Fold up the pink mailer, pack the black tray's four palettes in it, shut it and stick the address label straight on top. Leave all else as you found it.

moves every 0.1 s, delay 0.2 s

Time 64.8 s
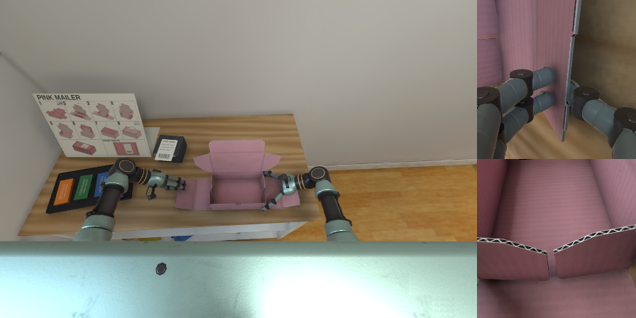C559 R526679319413550500499499600126t500416641i512576645m488574647e574623244 L438681320568573503427568497003t500511646i512491647m488491647e409617243 E500560

L505483500t500474485i500517490m500517490
Rt500523509i500491503m500470506 L507477500500500501500t500474484i500518490m500519489
L511473500500501502500t500476485i500519490m500520489
L514472500500501503500t500477486
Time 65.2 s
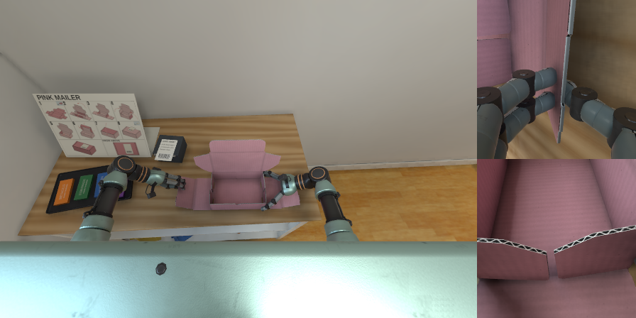C559 R526679319413550500499499600126t500416641i512576645m488574647e574623244 L440674320568574503426568497000t500508644i512493646m488493646e407617241 E500560

Rt500522508m500473506 L518472500500500504500
Rt500520508i500493503m500476506 L522473500500500504500t500478487
Rt500519508i500494503m500479506 L526474501500500503500
Rt500518508m500480506 L528477501500500503500
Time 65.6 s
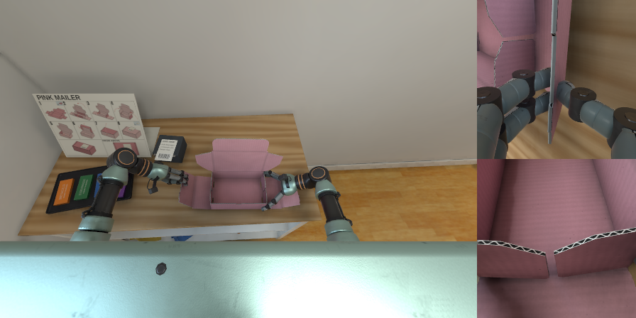C559 R526679319413550500499499600126t500415640i512576645m488574646e574623244 L447662320563578502423563497000t500506643i512493646m488493646e410618240 E500560

Rt500521509i500491504m500476506 L528482501500500503500
Rt500527510i500486505m500468507 L524487501500500503500t500480489i500521488m500521488
L515492500
Ri500487504m500467506
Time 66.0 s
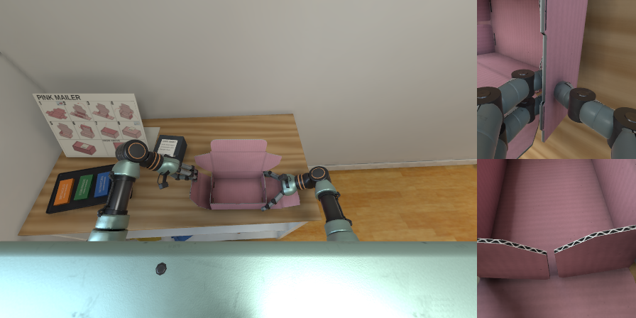C559 R526679319413550499499500600126t500416641i512576645m488574646e574623244 L458655321559581502419559497000t500506643i512492646m488492647e420621241 E500560

Rt500525509i500488504m500468507
hold
Rt500521508i500492503m500474506 L500501500t500485493i500517492m500517492
Rt500519508i500494503m500477506 L498503499500500496500t500495498i500506498m500506498
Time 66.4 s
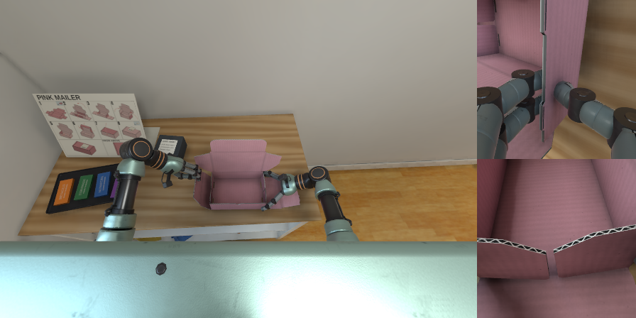C559 R526679319414550499499500600126t500416641i512575645m488574647e574623244 L459654321559581502419559497000t500506643i512492646m488492647e422622242 E500560

Ri500494502m500479505 L494505499500500493500t500501500i500499500m500499500
Rt500518507i500494502m500480505 L492506499500500491500t500502500i500498500m500498500
Rt500522508i500491503m500474506 L492506500500500491500t500503500i500498499m500497499
Rt500523509i500490504m500472507 L494506500500500492500t500504500i500497499m500497499
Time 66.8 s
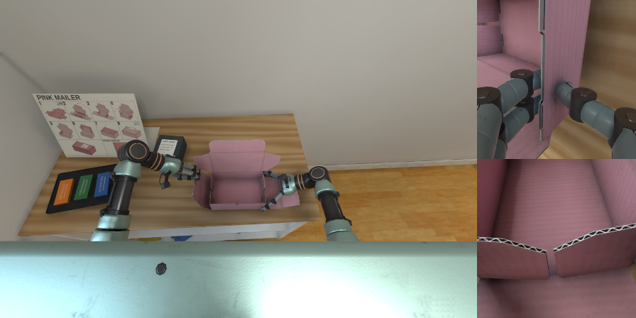C559 R526679319414550499499500600126t500416641i512576645m488574646e574623244 L458656321564577502423564497000t500507643i512490647m488490648e419621241 E500560

Ri500491504 L495507499500500493500t500515501i500486499m500486499
Rt500519508i500493503m500476506 L496509499500500494500t500528502i500479500m500480500
Rt500523509i500490504m500471507 L496510500501500495500t500536501i500475500m500475500
L496510500501500495500t500543497i500474500m500474500
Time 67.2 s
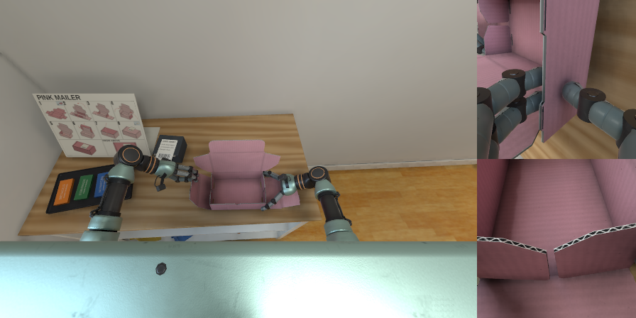C559 R526679319414550499499500600126t500416641i512576645m488574646e574623244 L455659321573569502431573497019t500517644i512482646m488482647e413619240 E500560

Rt500522508i500491503 L496510499500500494500t500539495i500474500m500473500
Rm500472506 L496510499500500494500t500515500
L496510500500499494500t500497502
L496510500500499495500t500490503
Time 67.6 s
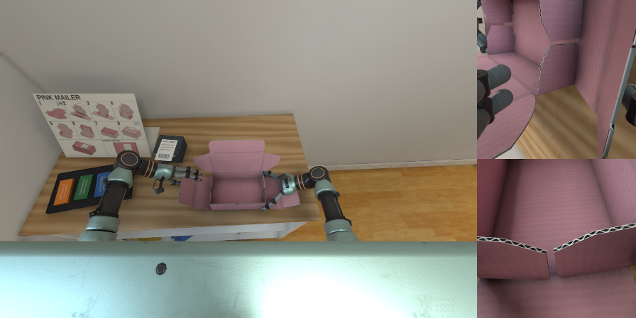C559 R526679319414550499499500600126t500416641i512576645m488574646e574623244 L453664321579561503439579498103t500567642i512448647m488448647e411618240 E500560

L497509499500500495500
Rt500520508i500493503m500476506 L499508499501500494500
Rt500518508i500494503m500478506 L502508500501500493500
Rt500517507i500495502m500480505 L504508500500500493500
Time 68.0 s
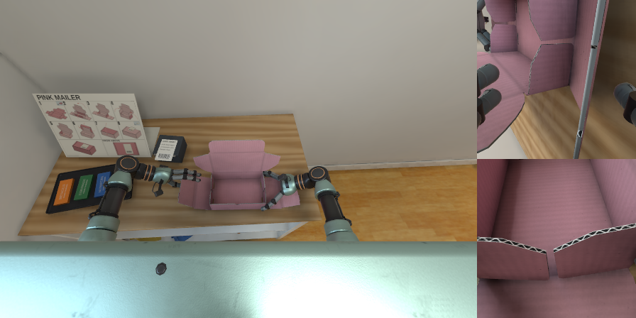C559 R526679319414550499499500600126t500416641i512575645m488574646e574623244 L452667321583555503445584497096t500558645i512445647m488444647e411618241 E500560

Rt500523509i500490504m500473507 L505507500500500493500
Ri500490503 L506505499500500493500
Rt500522508i500491503 L507503499500500494500
L508500500500500494500
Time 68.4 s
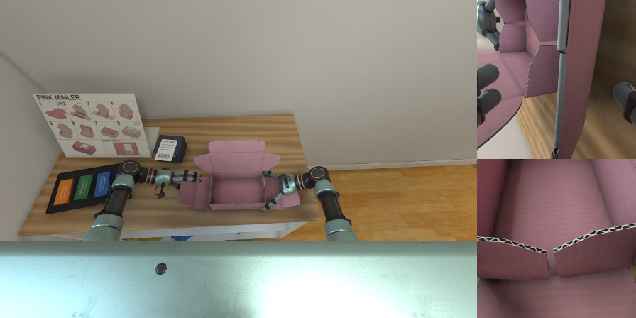C559 R526679319414550499499500600126t500416641i512576645m488574646e574623244 L454671321589545504455589498096t500557645i512445647m488444647e413619244 E500560

L509497500500500495500
Rt500519508i500493503m500476506 L509494500500500495500
Rt500518508i500494503m500478506 L508492500500500496500
Ri500494502m500479505 L507491500500500497500
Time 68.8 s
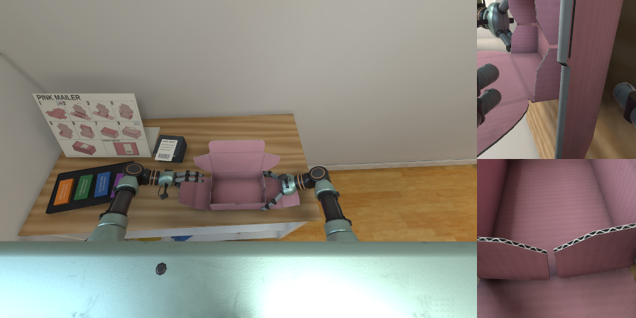C559 R526679319414550499499500600126t500417641i512576645m488574646e574623244 L457670321593537504463593498096t500557645i512445647m488444647e415619246 E500560

Rt500524509i500489504m500472507 L506491499500500497500
Rt500523509i500490504 L506490499500500497500
Rm500471507 L507490499500500497500
Rt500524509i500490504m500470507 L508490500500500497500
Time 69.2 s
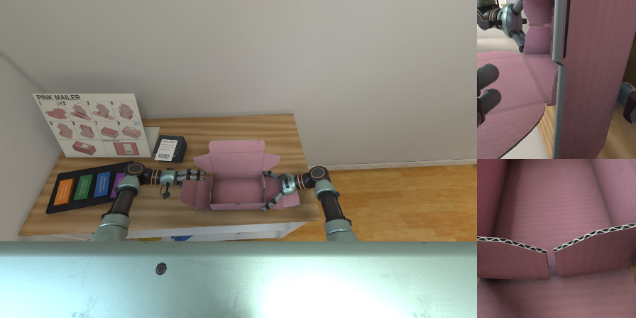C559 R526679318414550499499500600126t500416641i512576645m488574646e574623244 L460666321595532504468595498097t500558645i512445647m488444647e416620245 E500560

L507491500500500497500t500499501
Rt500523508i500490503m500471506 L507491500500500496500t500498501
L508491500501500496500
L509491500501500497500
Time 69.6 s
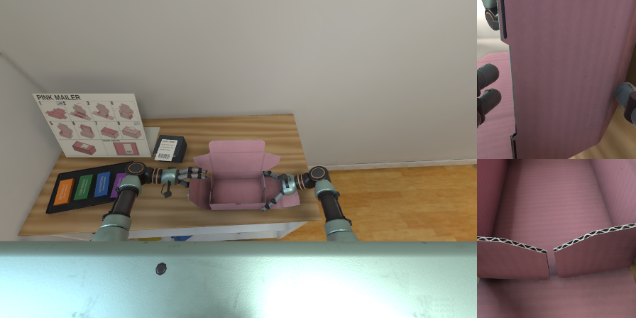C559 R526679319414550499499500600126t500416641i512576645m488574646e574623244 L463662321596528504472596498097t500559646i512445647m488444647e417620244 E500560

R500503499t500521508i500492503m500473506 L509493500500500497500t500497500
Rt500519508i500494503m500477506 L509494500
Rt500518508m500479506 L509495500500500498500
Rt500517507i500495502m500481505 L509498499500500497500
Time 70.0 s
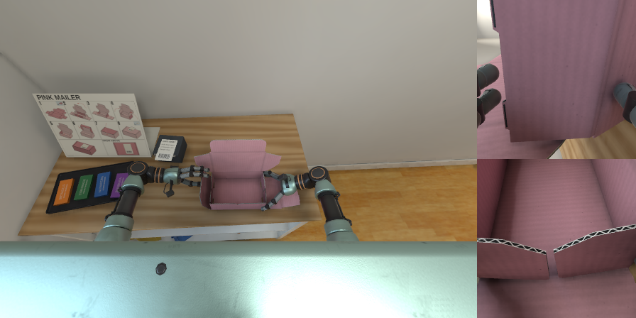C559 R526679319414550499499500600126t500416640i512576645m488574646e574623244 L467659321597524504476597499096t500557646i512445647m488444647e419621244 E500560

Rt500523509i500490504m500474507 L509500499500500497500t500495500i500503500m500503500
L507503500t500488500i500511500m500511500
Rt500523509m500471507 L504505500i500511500
Rt500524509i500489504m500470507 L503505500500500500500t500490501i500511500m500511500
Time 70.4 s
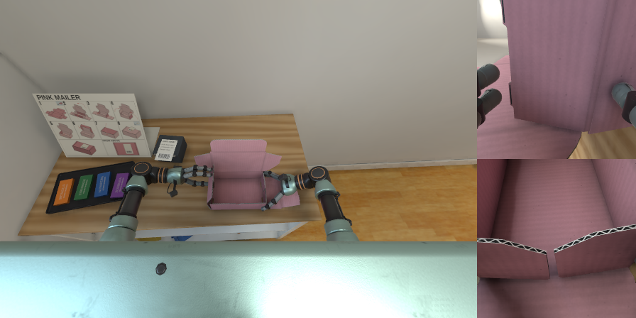C559 R526679319414550499499500600126t500416641i512576645m488574646e574623244 L470659321598521504479598499093t500556645i512446647m488446647e421621244 E500560

Rm500469507 L503505500500500501500t500492501i500511500m500511500
L504504500500500503500i500511500m500511500
L506503500500500505500t500492500i500505500m500505500
Rm500468507 L506503500500500508500t500491500i500505500m500505500
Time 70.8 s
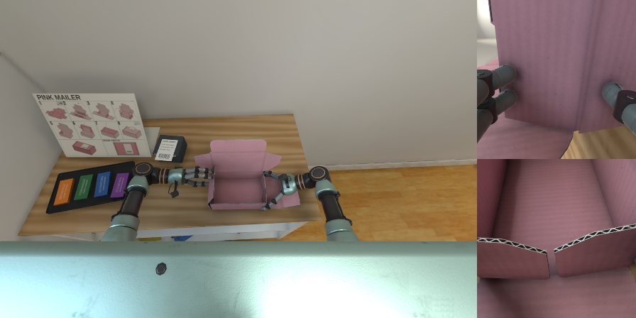C559 R526679319414550499499500600126t500416641i512576645m488574646e574623244 L470661321597524504476597498070t500547646i512460647m488460647e422621245 E500560

L507503500500500510500t500489500
L507502499500500511500t500495500i500506499m500506499
L508502499500500512500t500484497i500515497m500515497
L507502500500500513500t500473493i500522494m500522494
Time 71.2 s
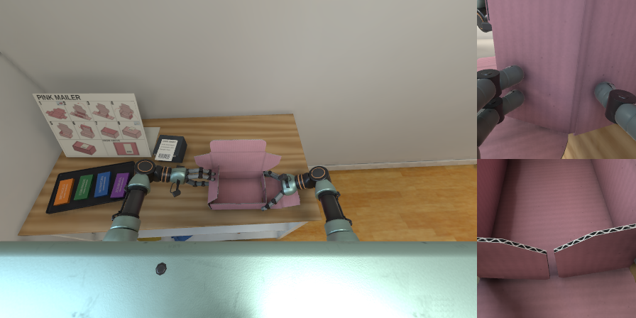C559 R526679319414550499499500600126t500416641i512576645m488574646e574623244 L471663321592539503461592498058t500540646i512466647m488466647e423622242 E500560

L506501500500500513500t500472493i500519495m500519495
L506502499500500514500t500482496i500507499m500507499
L506502499499500514500t500495500i500496502m500496502
Rt500523509i500490504m500469507 L507502499499500512500t500500501i500502502m500501502
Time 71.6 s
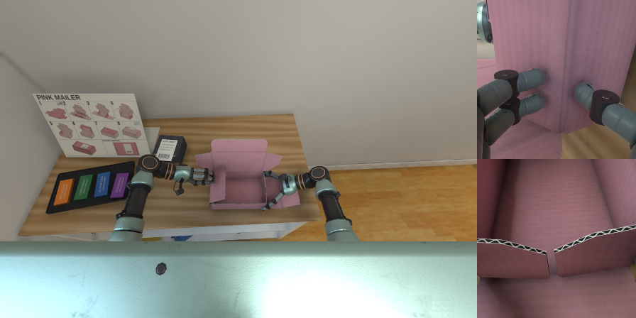C559 R527679319414550499499500600126t500416641i512576645m488574646e574623244 L472664321582558503442582498021t500521642i512484643m488484643e427623241 E500560

L508502500500500511500t500505502i500499502m500499502
Lm500499502
L505501499500500502500t500502501i500497502
Lt500502501m500498501
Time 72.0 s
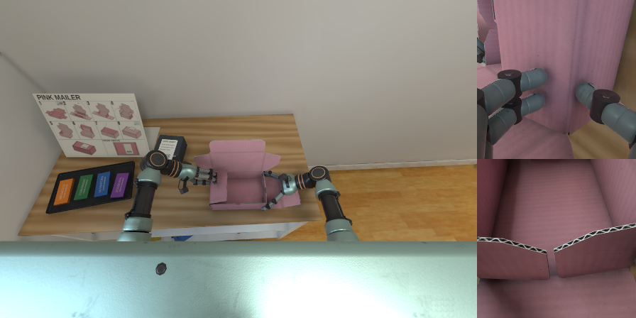C559 R526679319414550499499500600126t500416641i512576645m488574646e574623244 L473665322572569503431572497026t500526644i512484644m488482645e432624241 E500560

Ri500491503m500470506 Lt500503501i500496502m500498501
L503502500500500501500t500503501m500497501
L505505500499500506500t500503501i500496502
L506507501499501512500
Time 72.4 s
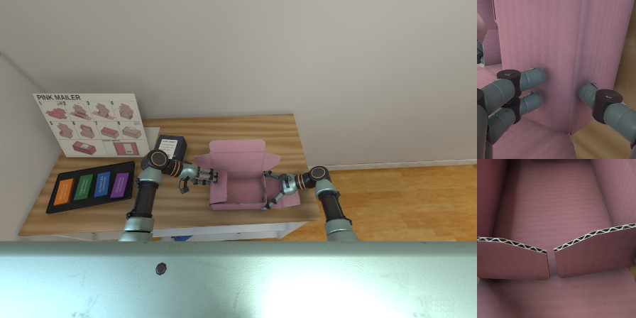C559 R527679319414550499499500600126t500416641i512576645m488574646e574623244 L474665322572570503430572498029t500528644i512483645m488481646e433624241 E500560

L506509501500501516500
L506510500500500517500
L505510499500499515500
L504510499500500512500
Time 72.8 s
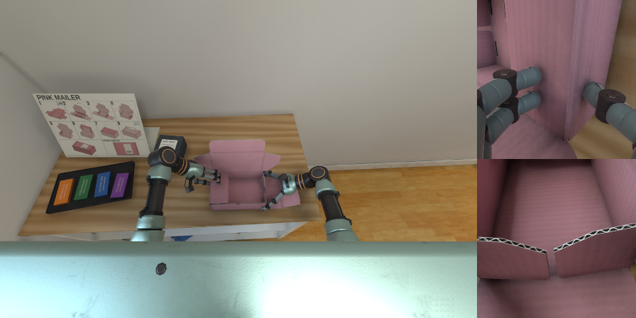C559 R526679319414550499499500600126t500416641i512576645m488574646e574623244 L475668322558582502418558498035t500531645i512479646m488479646e440624242 E500560

L502511499499500508500
L500510499499500505500t500495500i500496500m500495500
L499509499t500494500i500495500
L498509498t500497500i500503500m500503500
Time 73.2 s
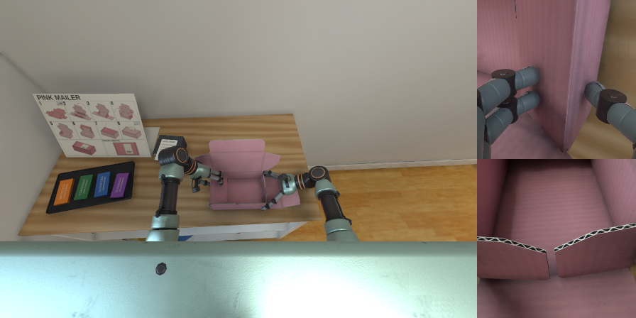C559 R526679319414550499499500600126t500416641i512576645m488574646e574623245 L475671322545589501411545497037t500532645i512478646m488478646e450624242 E500560

L498509498t500497500i500508499m500508499
L498509499i500509499
L497507499
L497506498t500498499i500504499
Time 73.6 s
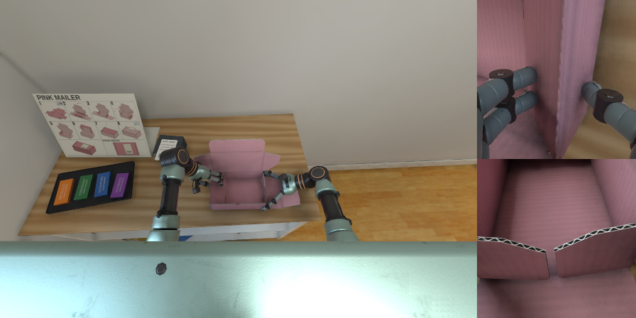C559 R526679319414550499499500600126t500416641i512576645m488574646e574623244 L475674322544590501410544497034t500529645i512478646m488478646e450624242 E500560

L496506498t500498499
L496505499t500495499i500506499m500506499
L496504499t500495499
L496503499t500495499i500506499m500506499
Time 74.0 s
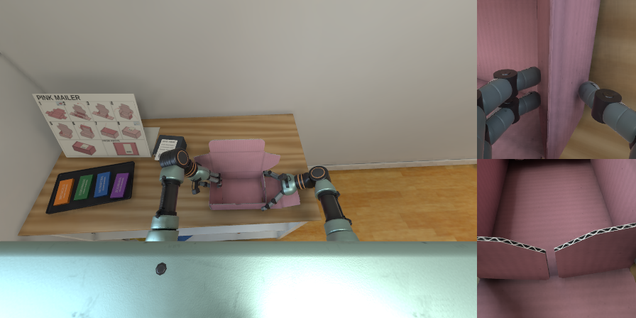C559 R526679319414550499499500600126t500416641i512576645m488574646e573623244 L474675322544590501410544497030t500527644i512480646m488480646e449624242 E500560

L496503499t500494499i500507499m500506499
L496503499t500494499i500507499m500507499
L495502499t500493498i500508498m500508498
L494503499t500493498i500510497m500509497
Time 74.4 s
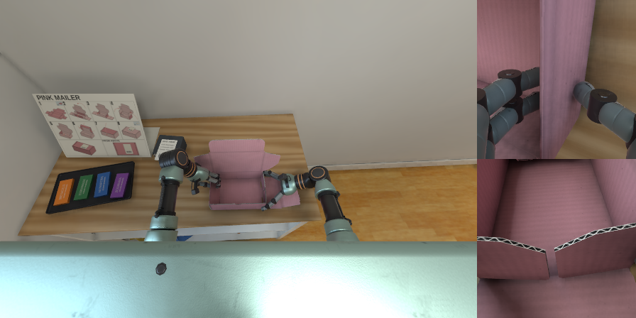C559 R526679319414550499499500600126t500416641i512576645m488574646e573623244 L473676322544590501410544497021t500522644i512484646m488484646e448624242 E500560

L494503499t500492498i500511497m500510497
L494503499i500512496m500511496
L494503499500500499500t500493498i500513496m500512496
L494503499500500498500t500493498m500513496
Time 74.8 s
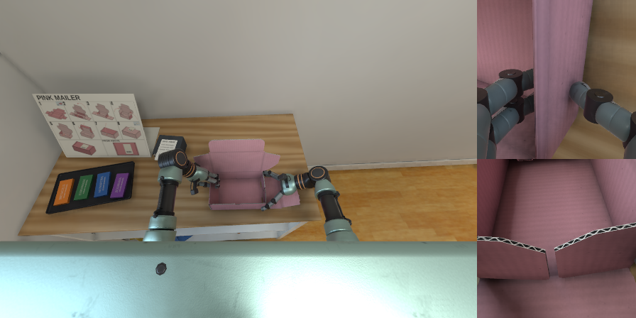C559 R526679319413550499499500600126t500416641i512576645m488574646e573623244 L472676322545589501411545497018t500519643i512484646m488484646e447624242 E500560

L494504498500500497500t500492497i500514495m500514495
L495504498500500497500t500492497i500515494
L495504499500500497500t500491497i500516494m500515494
L495504499500500497500t500491497m500516494
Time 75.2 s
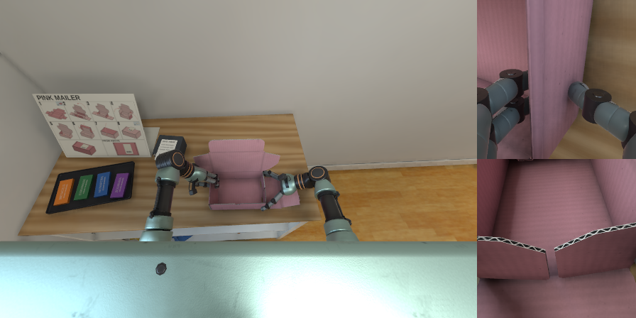C559 R526679319413550499499500600126t500416641i512576645m488574646e573623244 L472677322549587502413549498016t500518643i512484646m488484646e444624242 E500560

L495504498500500497500i500517493
L495504498499500497500t500490496i500518492m500517493
L495504499499500497500t500489496i500519492m500518492
L495504499500500496500
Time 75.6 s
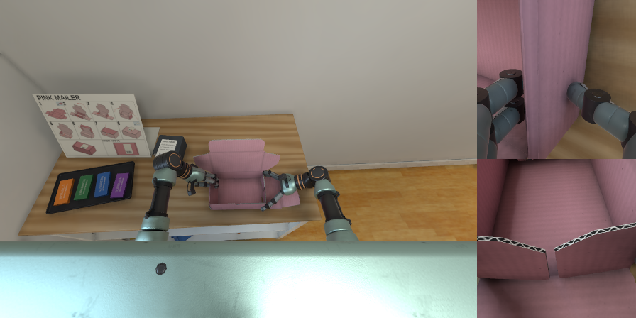C559 R526679319413550499499500600126t500416641i512576645m488574646e573623244 L472677322554584502416554498016t500517642i512484646m488484646e441624242 E500560

L495504498500500496500t500489496i500520491m500520491
L495504498500500497500
Lt500488496i500522490m500521491
Li500523490m500522490
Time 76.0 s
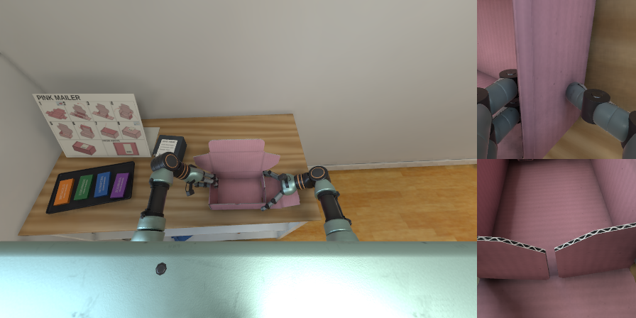C559 R526679319413550499499500600126t500416641i512576645m488574646e573623244 L472677322558581502419558498015t500516642i512484646m488484646e439624242 E500560

hold
Lt500487495i500524489m500523489
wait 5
Li500525488m500524489
hold
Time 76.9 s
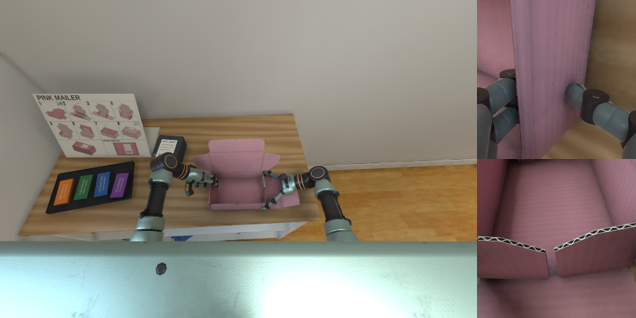C559 R526679319413550499499500600126t500416641i512576645m488574646e573623244 L472677322558581502419559498014t500515642i512484646m488484646e438624242 E500560

L497504499499500502500
L497504499499500505500
L497504498500500506500t500488496m500523488
Rt500524509i500490504m500469507 L497505498500500506500
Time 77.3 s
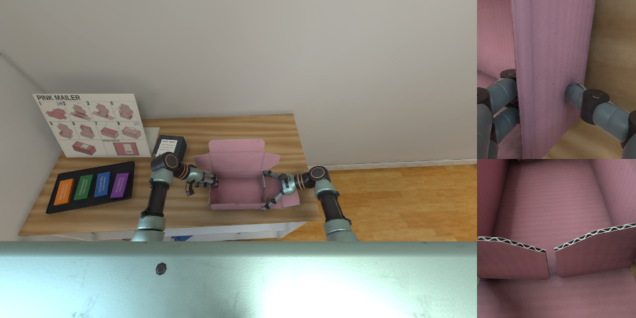C559 R526679319414550499499500600126t500416641i512576645m488574646e573623244 L472677322557582502418557497014t500515642i512485646m488485646e439624242 E500560

L497505499499500507500
L496505499499500506500
L496506498499500502500
L495506498500500498500
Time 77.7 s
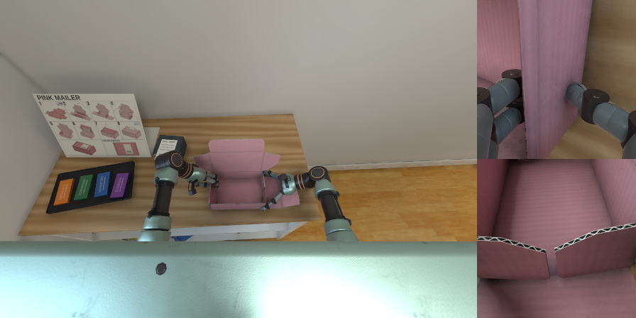C559 R526679319413550499499500600126t500416641i512576645m488574646e573623245 L472677322549587502413549497012t500516642i512486645m488487645e444624242 E500560

L495506498500500495500
L495506498499500495500
L495506499499500495500
L495505499500500495500
